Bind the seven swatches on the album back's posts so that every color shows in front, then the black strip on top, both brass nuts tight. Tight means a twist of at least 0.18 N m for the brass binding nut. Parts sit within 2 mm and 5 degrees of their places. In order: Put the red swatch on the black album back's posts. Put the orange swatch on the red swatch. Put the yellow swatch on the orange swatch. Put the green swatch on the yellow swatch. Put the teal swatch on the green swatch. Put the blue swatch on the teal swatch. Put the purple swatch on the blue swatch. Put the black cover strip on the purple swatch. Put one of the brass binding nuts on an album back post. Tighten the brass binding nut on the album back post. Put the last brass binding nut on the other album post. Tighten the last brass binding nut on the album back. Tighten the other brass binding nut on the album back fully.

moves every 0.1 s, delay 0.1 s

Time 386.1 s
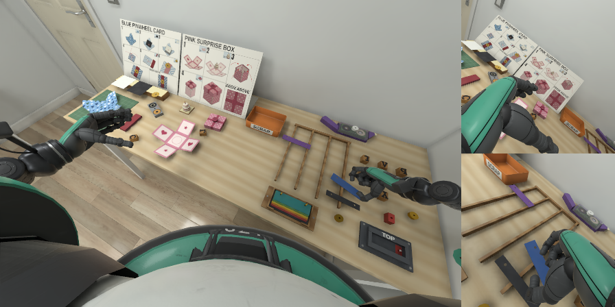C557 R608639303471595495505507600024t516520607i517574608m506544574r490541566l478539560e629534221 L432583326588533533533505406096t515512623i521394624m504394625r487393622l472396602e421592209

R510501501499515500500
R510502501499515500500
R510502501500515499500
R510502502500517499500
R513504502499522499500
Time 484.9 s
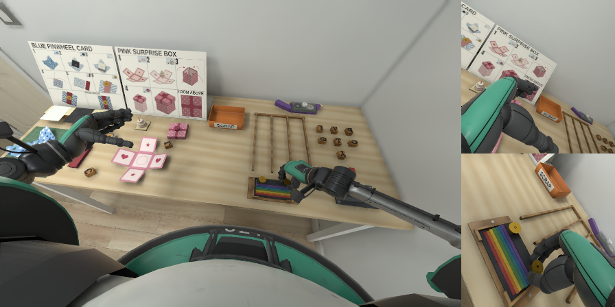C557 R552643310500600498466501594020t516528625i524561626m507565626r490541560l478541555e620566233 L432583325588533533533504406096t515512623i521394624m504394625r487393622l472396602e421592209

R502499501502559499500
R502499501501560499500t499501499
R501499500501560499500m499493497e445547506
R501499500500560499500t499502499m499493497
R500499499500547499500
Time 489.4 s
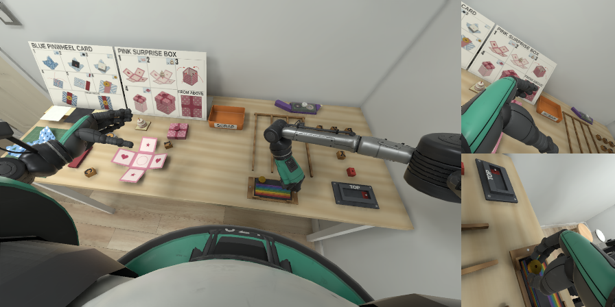C557 R553643311500600500559500419023t515527624i524565626m506566626r490540566l479539559e593561282 L432583326588533533533504406096t515512623i521394624m504394625r487393622l472396602e421592209

R500500500500504500500t501505499i499496499m500496499
R500501499500524500500t501515496i498492498m499492497r500500497l500500498
R501502499500546500500t502523492i498488496m499488495e509505491
R501502499500558500500t502520493m499489495r500500497l501500497
R501502499500561500500t502519494i499490497m500490496r500500497l501501497
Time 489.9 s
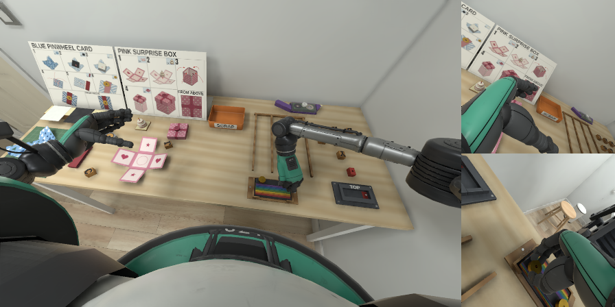C557 R553643311500600500520500402017t515530624i524561625m506564625r490540563l479539558e595562280 L432583326588533533533504406096t515512623i521394624m504394625r487393622l472396602e421592209

R501501498500561501500t502517495i499491498m500490497r500500497
R501501499501561501500t502515495i498492498m500491497r500500497l500500498e532500468
R501501499501561500500t501514496i498494498m500493498r500500497l500500498
R502501499501561500500t501510497i499496499m500494498l500500498
R502501499501561501500t501508498i500497499m500495499r500501498l500501498
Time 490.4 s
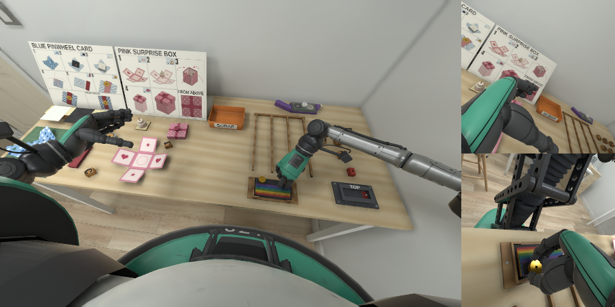C557 R553643311501600500423501436018t514529624i523561625m506564625r490540559l479540554e608564267 L432583326588533533533505406096t515512623i521394624m504394625r487393622l472396602e421592209

R502501499501561501500t502507498m500496498e529487457
R501501499501557501500t502506499m500496499l500501499
R501501499501552500500r499501499l500501499
R501501499501547500500t502508498i499495499m500493498
R501501498501542500500t502509498r499501499
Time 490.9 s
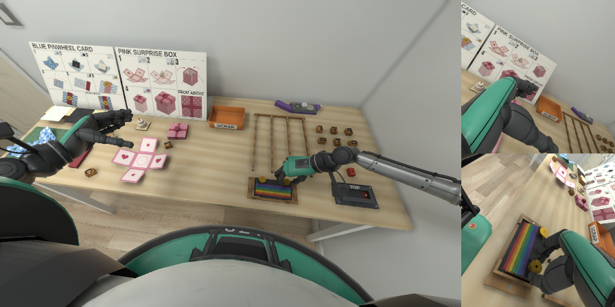C557 R553643311501600499405501531019t514529624i524562625m506565626r490541557l478541552e621559248 L432583326588533533533505406096t515512623i521394624m504394625r487393622l472396602e421592209

R500501498501539500500t502508498r500502499e504506476
R500501498501538500500t502506499m499494498e498519471
R500502498501540500500t502505499i499496499
R500501498501542499500m500495498
R500501499501546499500t502504499i499497499r500499501
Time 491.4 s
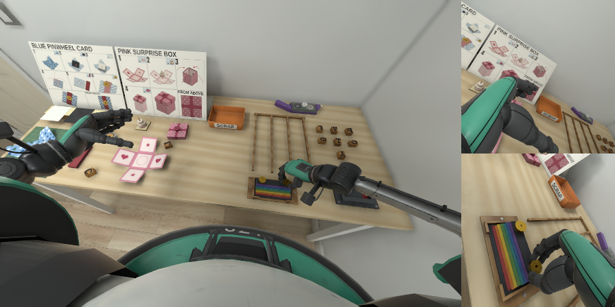C557 R552643310499600499448500585019t514529624i524562626m506565626r490543556l478541551e622562235 L432583326588533533533505406096t515512623i521394624m504394625r487393622l472396602e421592209

R500501500501553499500l500500501
R500501500501559499500t502503499m500495499r500499502
R500500500501561499500t501506499i499496499m499494499
R500500499501562499500t501508498i499495498m499494498r500501500
R499500499500562499500t501509498r500501499l501500499e439547511
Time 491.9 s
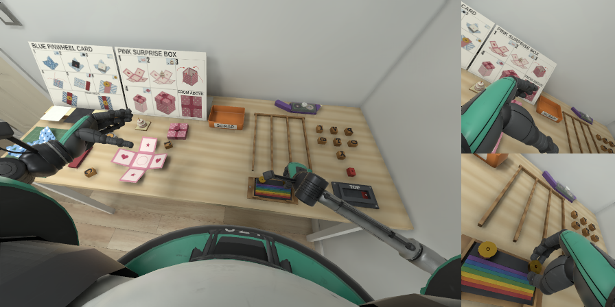C557 R552643311498600500541500591019t515529624i524562625m506564626r490542558l478541552e608583229 L432583326588533533533505406096t515512623i521394624m504394625r487393622l472396602e421592209

R499500499499551498500t501508498m500495498r500501498
R498500499499528498500i499495499
Rt501509498i499494499m500494498
hold
hold
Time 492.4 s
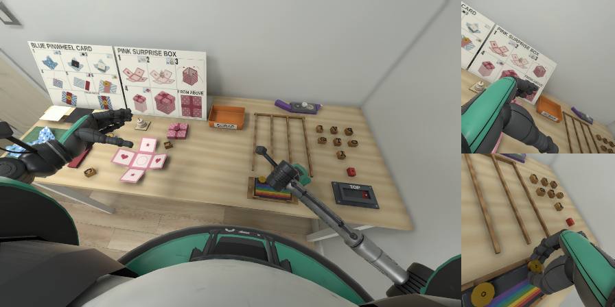C557 R552643311500600500584500554018t515529624i524562625m506564625r490543556l479541551e589596233 L432583325588533533533504406096t515512623i521394624m504394625r487393622l472396602e421592209

R499499499t500505499i499497499m500496499
R499498499500496500500t500501500i500499500m500499500
R500499499500476500500t500499500i500501500m500501500
R500499499500454500500t500498500i500502500m500502500
R501499498499441499500t500498500i500502500m500502500e559457490
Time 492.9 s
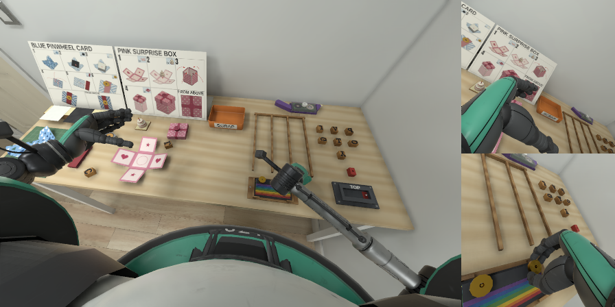C557 R552643311500600500571500571021t516528624i525563626m506565626r490543556l479541551e592595232 L432583325588533533533504406096t515512623i521394624m504394625r487393622l472396602e421592209

R501499498499438500500t499498500i500503500m500503500
R501500499500438500500t500498500i500502500m500503500
R500499499500440501500i499502499
R500499499500446501500t500499500i500503500r500499501l500499501
R501498500500454501500i500502500r500499502l500499502
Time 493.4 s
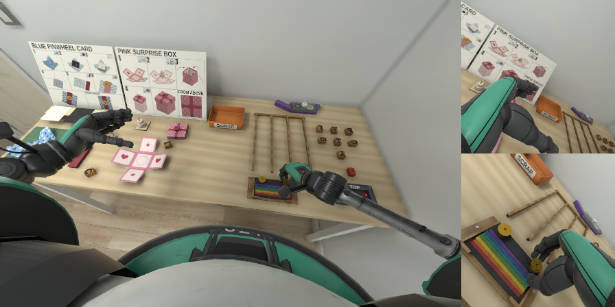C557 R552643310501600499474501596028t516525624i524568625m506569626r490543556l479541551e617572230 L432583326588533533533505406096t515512623i521394624m504394625r487393622l472396602e421592209

R502499500500458501500r500500503l500499502
R502499501500460501500r500499502e508477522
R502499502500462501500r500498503l501499502
R501499502500463500500r500500502l500500502
R500499500500459500500m500500499r500500503l501499502
